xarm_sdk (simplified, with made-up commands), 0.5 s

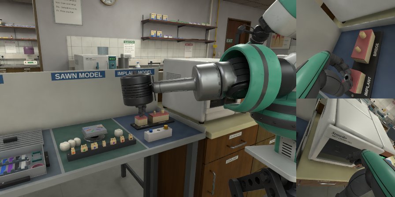R 391 -31 333, 0 0 -100, 100 0 0, 96, tips 15 -12 123, 21 106 124, 4 106 125, -13 107 122, -28 104 102. L 525 443 74, -1 -1 -100, -93 36 1, 13, tips 15 -32 124, 24 -59 125, 6 -60 125, -10 -42 56, -22 -42 51. Base. Camera -468 551 411, 96 -14 -24, -14 -99 2
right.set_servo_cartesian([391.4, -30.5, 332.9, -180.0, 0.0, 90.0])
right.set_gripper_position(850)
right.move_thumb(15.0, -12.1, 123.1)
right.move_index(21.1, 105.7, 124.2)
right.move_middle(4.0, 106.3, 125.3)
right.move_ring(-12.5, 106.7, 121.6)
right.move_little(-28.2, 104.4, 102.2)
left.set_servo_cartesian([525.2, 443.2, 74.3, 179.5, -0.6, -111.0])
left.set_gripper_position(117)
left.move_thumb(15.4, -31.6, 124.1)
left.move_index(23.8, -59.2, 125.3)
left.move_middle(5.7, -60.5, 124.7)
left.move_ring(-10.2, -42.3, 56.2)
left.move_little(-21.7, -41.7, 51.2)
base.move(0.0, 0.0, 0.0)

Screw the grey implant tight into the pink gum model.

right.set_servo_cartesian([391.6, -30.3, 332.8, -179.9, 0.0, 90.0])
left.set_servo_cartesian([526.4, 443.2, 74.8, 179.8, -0.7, -127.0])
left.set_gripper_position(123)
left.move_thumb(15.0, -30.3, 124.2)
left.move_index(23.6, -60.6, 125.2)
left.move_middle(5.8, -61.5, 124.5)
left.move_ring(-10.4, -42.6, 56.0)
left.move_little(-21.2, -41.3, 51.4)
base.move(0.0, 0.1, 0.0)
